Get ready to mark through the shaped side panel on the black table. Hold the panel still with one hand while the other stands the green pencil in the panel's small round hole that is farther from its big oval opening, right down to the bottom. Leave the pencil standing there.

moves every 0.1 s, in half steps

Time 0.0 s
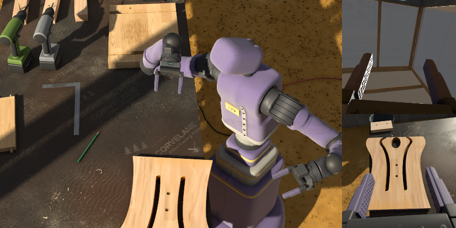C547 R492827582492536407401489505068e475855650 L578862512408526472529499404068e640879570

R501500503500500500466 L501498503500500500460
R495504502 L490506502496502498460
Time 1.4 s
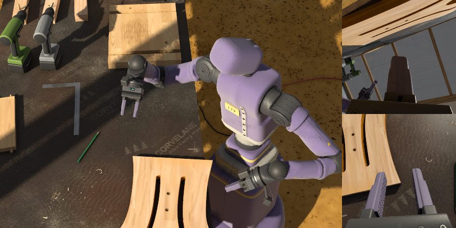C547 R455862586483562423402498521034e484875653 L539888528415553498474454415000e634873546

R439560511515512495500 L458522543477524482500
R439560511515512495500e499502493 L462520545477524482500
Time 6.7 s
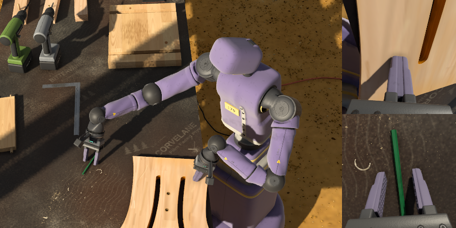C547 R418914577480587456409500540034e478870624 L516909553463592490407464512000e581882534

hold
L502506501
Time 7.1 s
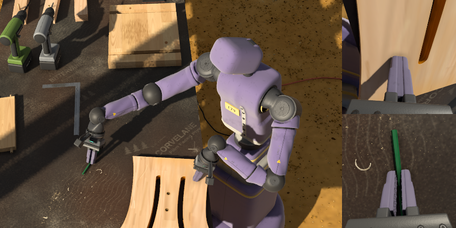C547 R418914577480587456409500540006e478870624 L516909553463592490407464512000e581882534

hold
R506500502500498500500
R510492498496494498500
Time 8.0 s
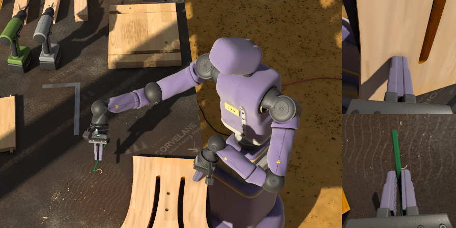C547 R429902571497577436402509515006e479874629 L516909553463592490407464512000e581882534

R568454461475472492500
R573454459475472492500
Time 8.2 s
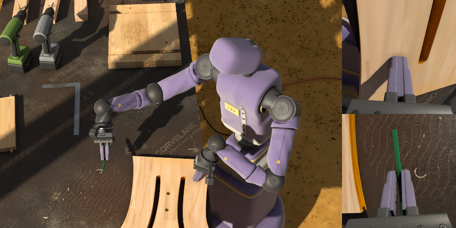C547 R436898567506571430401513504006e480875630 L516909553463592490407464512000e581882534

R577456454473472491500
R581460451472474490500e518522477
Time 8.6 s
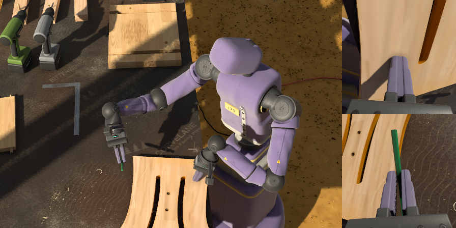C547 R453889556525554420403517481006e484880626 L516909553463592490407464512000e581882534

R588466444472476490500e523522466
R588468444472476490500e528522464
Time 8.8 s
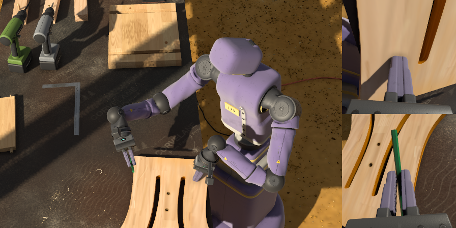C547 R460886551532547418405518473006e487883623 L516909553463592490407464512000e580882534

R588472445470478490500e529520460
R586476449470478490500e534520460
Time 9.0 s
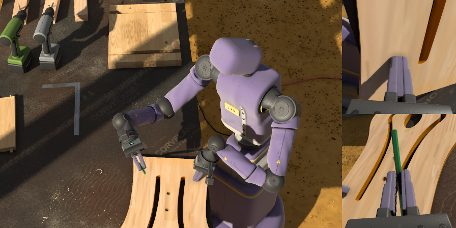C547 R472882543543534416410518461006e490886620 L516909553463592490407464512000e580882534

R583480450470480490500
R577486454468482489500
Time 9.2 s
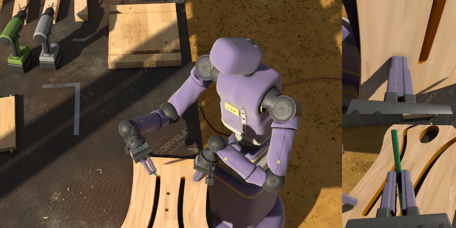C547 R479881539549526417413517454006e494888615 L516909553463592490407464512000e580882534

R570490462467482491500
R559494473467484491500
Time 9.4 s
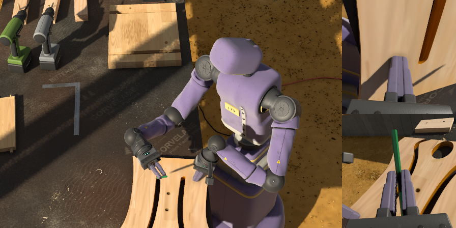C547 R487880534555513418417514446006e498890612 L516909553463592490407464512000e580882534

R549498481467486491500
R537504494468488493500
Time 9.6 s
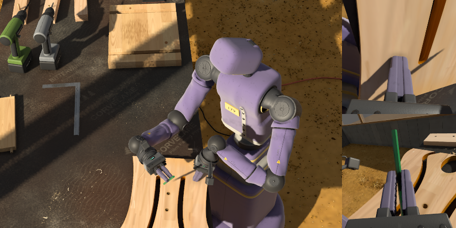C547 R494879531561497421421508439006e502891609 L516909553463592490407464512000e580882534

R524508504472490495500
R511508509478494495500
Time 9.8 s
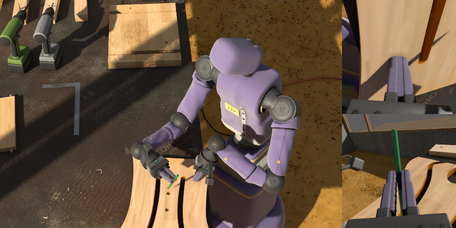C547 R497880531564489424423504436006e505892608 L516909553463592490407464512000e580882534

R506506511486496496500
R504502506494498500500
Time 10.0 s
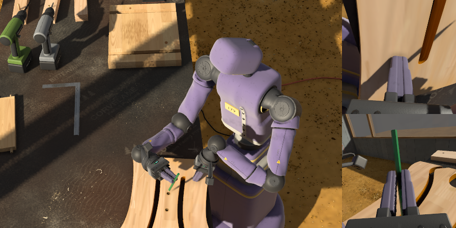C547 R497881532565482426425500434006e505892608 L516909553463592490407464512000e581882534

hold
hold
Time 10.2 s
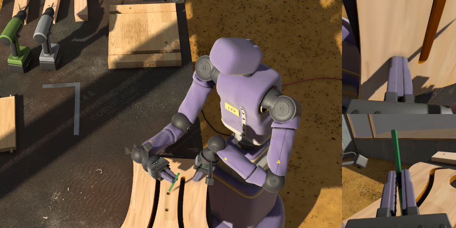C547 R497881532565482426425500434006e505892608 L516909553463592490407464512000e581882534

hold
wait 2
R498500504
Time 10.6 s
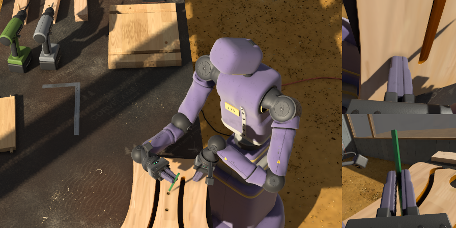C547 R497881532565482426425500434006e505892608 L516909553463592490407464512000e581882534

hold
hold
hold
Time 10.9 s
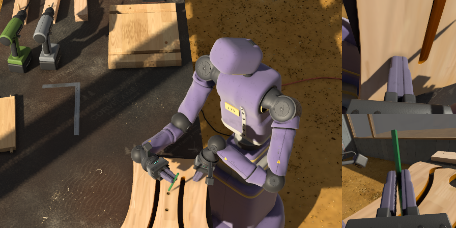C547 R497882532565482426425500434006e505892608 L516909553463592490407464512000e581882534

R504504502
R503510503499500497500
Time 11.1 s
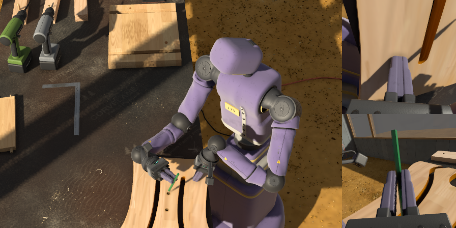C547 R497882532565481426425500434006e505892608 L516909553463592490407464512000e581882534

R500518504
R500522506
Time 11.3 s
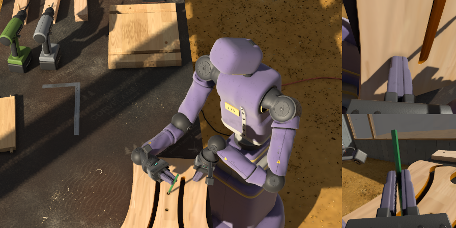C547 R497884533565480427425500434006e505892608 L516909553463592490407464512000e581882534

R495516513
R488510519
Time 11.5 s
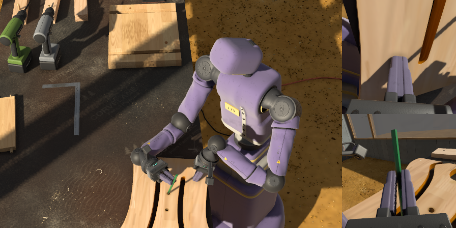C547 R496886534565480426425500434006e505893609 L516909553463592490407464512000e581882534

R484506522
R484504522
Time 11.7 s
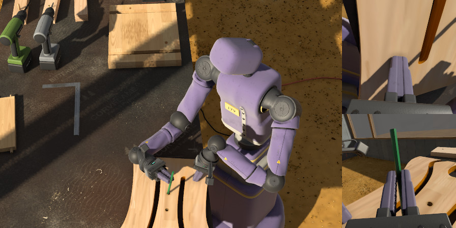C547 R494887537565480427425500434006e504893610 L516909553463592490407464512000e581882534

R487504521
R490506520500500500500
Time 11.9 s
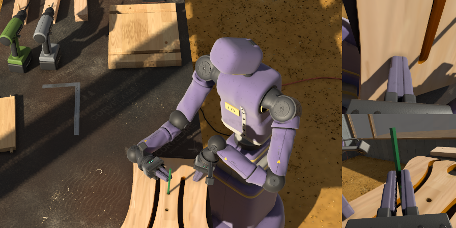C547 R492887539565480427425500434005e503892611 L516909553463592490407464512000e581882534

R493504517
R498504510
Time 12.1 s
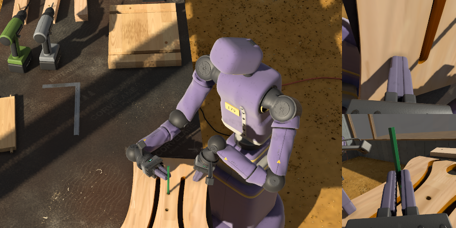C547 R492887540565479427425500434005e503893612 L516909553463592490407464512000e581882534

R500504506
hold
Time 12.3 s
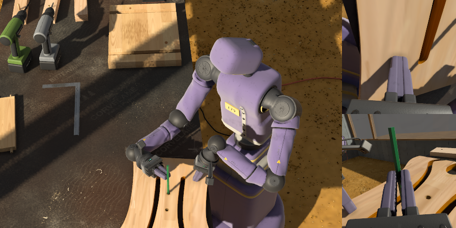C547 R491887540565479427425500434005e503893612 L516909553463592490407464512000e581882534

hold
hold
R502504501502498501524
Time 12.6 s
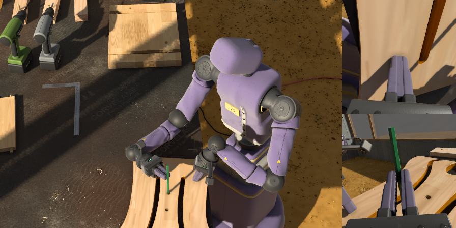C547 R491887540565479427425499434005e503893612 L516909553463592490407464512000e580882534

hold
hold
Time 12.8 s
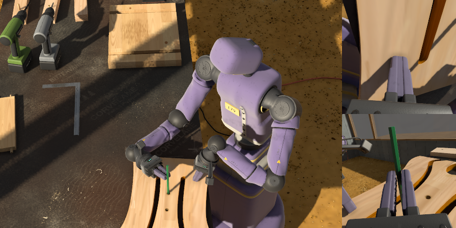C547 R491888540565479427425500433014e502892612 L516909553463592490407464512000e581882534

hold
R504498502502500501500
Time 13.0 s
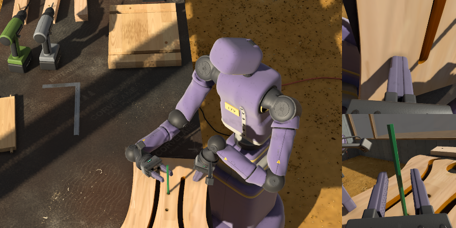C547 R491888540565479427425500433029e502892612 L516909553463592490407464512000e580882534

hold
R500496506500500500538
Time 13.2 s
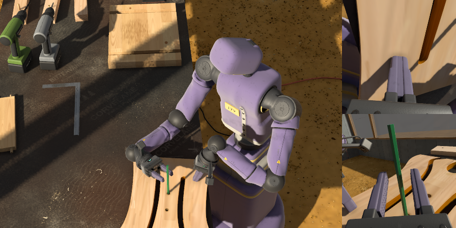C547 R491888541565480427425500433036e502893612 L516909553463592490407464512000e580882534

R492492514
R480486526 L504498500
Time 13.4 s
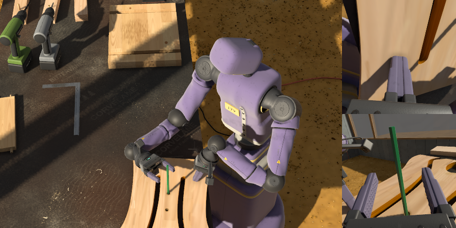C547 R489887542565480427425500433065e502892613 L516909553463592491407464512000e581882534

R468478541 L506484500
R460470550e478490517 L516462498500500500540
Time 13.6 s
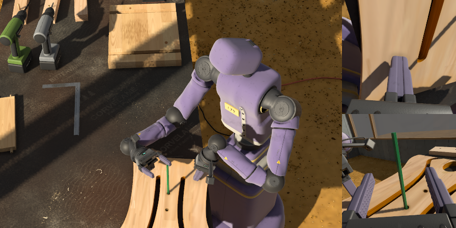C547 R485885547565480427425500433067e500892616 L516906553463593490407464512000e580882533

R457464556500500500500e474486515 L532442496500500500540e507472477
R459462552e471484518 L546438493499500502540e519456465
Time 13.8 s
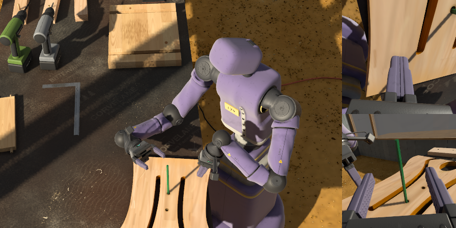C547 R480881553565480427425500434067e497891618 L521899552463592490407464512006e581879531

R465466544e472484515 L553448492500500500540e532448459
R475474533 L550462490501498498540e533456468
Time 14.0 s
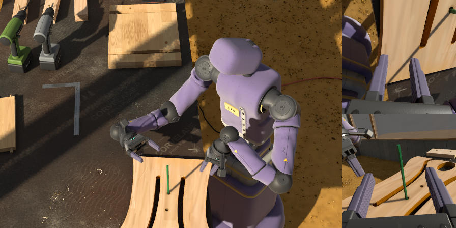C547 R476877558565480427425500434067e494890620 L526894551463592490408464512035e585874527

R484482524 L535476493501498498540e527474483
R492488514 L520488498500500500500
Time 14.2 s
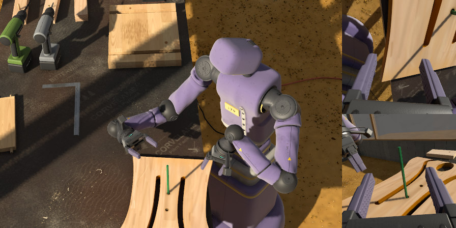C547 R474876560565480427425500433067e493889621 L529892550463592490407464511064e588870525

hold
hold
hold
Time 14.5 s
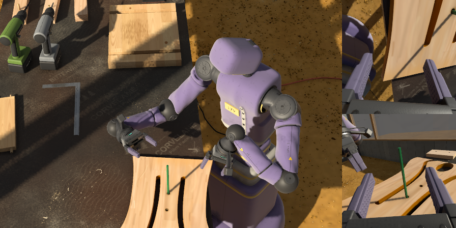C547 R474876560565480427425500433067e493888621 L530892550463592490407464512068e589870524

L504498502
hold
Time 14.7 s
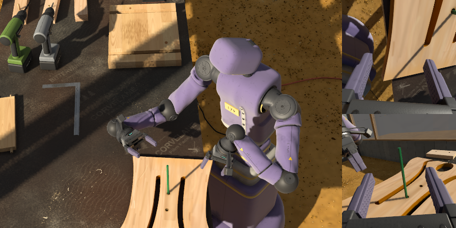C547 R474876560565480427425500433067e493888621 L530892550463592490407464512068e589870524

hold
hold
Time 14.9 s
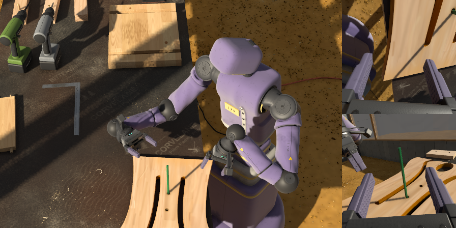C547 R474876560565480427425500433067e493888621 L530892550463592490407464512068e589870524

hold
hold
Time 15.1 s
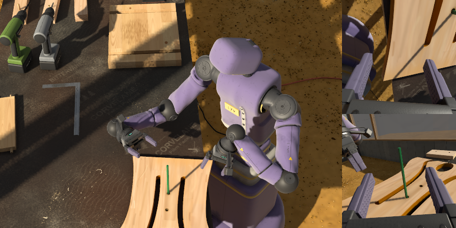C547 R474876560565480427425500433067e493888621 L530892550463592490407464512068e589870524

hold
hold
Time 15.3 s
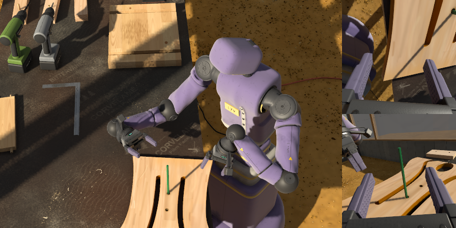C547 R474876560565480427425500433067e493888621 L530892550463592490407464512068e589870524

hold
hold
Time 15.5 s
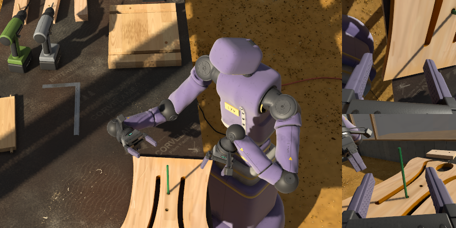C547 R474876560565480427425500433067e493888621 L530892550463592490407464512068e589870524

done
